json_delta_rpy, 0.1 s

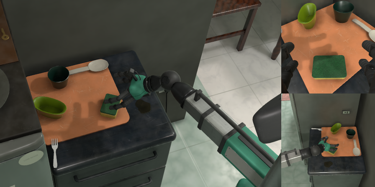R 296 766 132, -15 81 -57, 98 18 0, 114, tips 18 -65 147, 18 65 147, -18 65 147, -18 -65 147. Camera -666 344 1534, 57 19 -80, 40 -91 7

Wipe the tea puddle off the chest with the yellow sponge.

{"arm": {"position": {"x": 0.2, "y": -0.1, "z": -9.3}}}
